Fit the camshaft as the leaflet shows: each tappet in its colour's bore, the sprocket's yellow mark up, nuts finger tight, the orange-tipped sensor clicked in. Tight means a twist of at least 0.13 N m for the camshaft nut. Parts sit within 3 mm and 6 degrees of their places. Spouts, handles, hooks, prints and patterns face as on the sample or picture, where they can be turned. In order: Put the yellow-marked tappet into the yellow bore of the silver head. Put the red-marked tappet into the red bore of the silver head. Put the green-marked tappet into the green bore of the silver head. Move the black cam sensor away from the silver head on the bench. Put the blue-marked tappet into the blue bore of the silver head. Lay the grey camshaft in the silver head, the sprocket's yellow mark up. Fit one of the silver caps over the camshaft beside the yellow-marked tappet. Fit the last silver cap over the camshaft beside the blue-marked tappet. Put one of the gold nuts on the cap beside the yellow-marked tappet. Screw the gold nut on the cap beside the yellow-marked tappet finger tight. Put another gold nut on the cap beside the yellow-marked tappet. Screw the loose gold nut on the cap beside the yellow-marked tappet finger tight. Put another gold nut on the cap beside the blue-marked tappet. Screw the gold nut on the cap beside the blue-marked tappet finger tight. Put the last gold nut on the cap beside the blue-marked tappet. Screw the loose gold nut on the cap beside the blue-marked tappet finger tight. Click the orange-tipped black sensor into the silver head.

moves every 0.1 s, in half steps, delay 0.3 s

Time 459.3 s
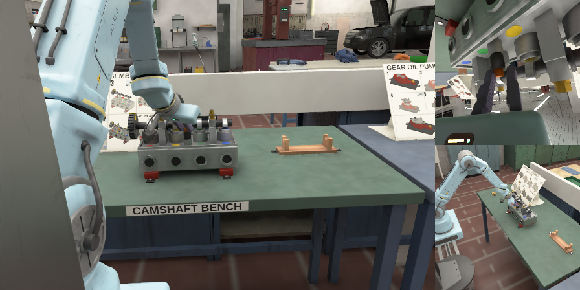C520 R473566464528576558411498545019e463467379

R504452494
R496430491
R492424482
R489420476
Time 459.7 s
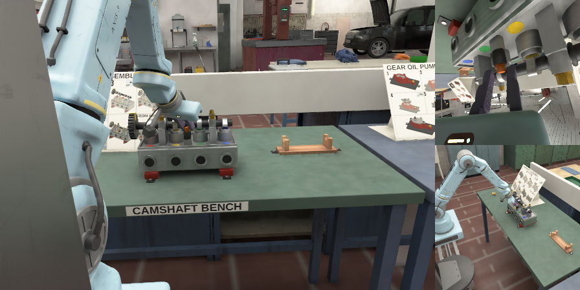C520 R474563463525579555411497545021e464466377

R488422475
R491438480
R492460486
R495480494
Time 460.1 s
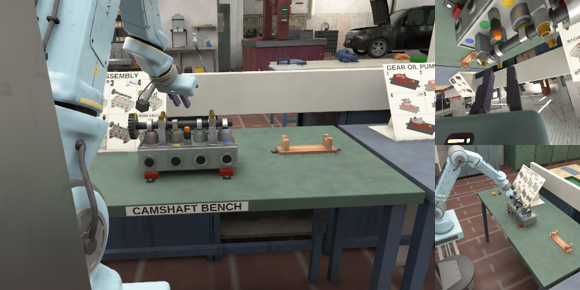C520 R472545459525579555411496546021e465458366

hold
hold
hold
hold
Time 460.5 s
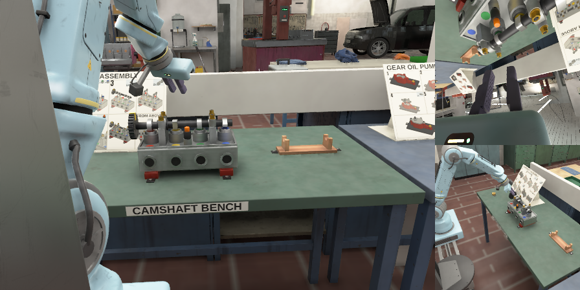C520 R470537457525580555411496546021e465454359

hold
hold
hold
hold
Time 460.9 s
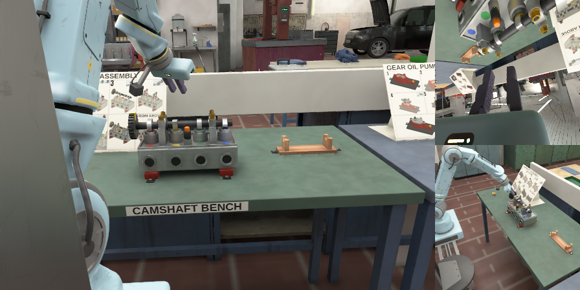C520 R470538457525580555411496546021e465454359

hold
hold
hold
hold
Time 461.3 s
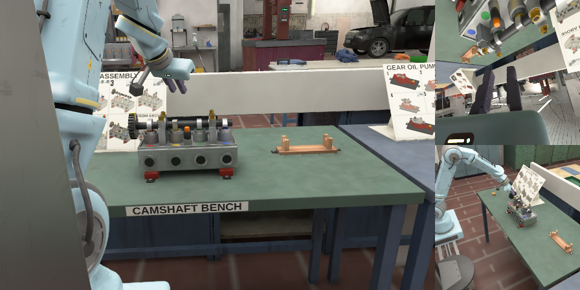C520 R470538457525580555411496546021e465454359

done
